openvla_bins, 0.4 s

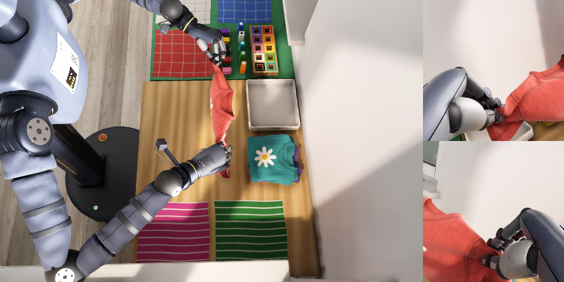R 26 19 1017, 28 -19 94, 85 -40 -33, 0, tips 16 39 125, 22 53 126, 4 51 125, -12 47 122, -28 48 110. L 16 -264 1128, 31 77 56, -86 -1 51, 0, tips 14 -43 125, 23 -52 126, 3 -51 127, -13 -47 122, -28 -49 109. Base. Camera 1985, 1 -37 -93

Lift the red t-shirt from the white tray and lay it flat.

117 132 137 128 128 128 0 128 128 128 128 128 128 128 128 128 128 128 128 128 128 128 117 133 138 128 128 128 0 128 128 128 128 128 128 128 128 128 128 128 128 128 128 128 128 128 128
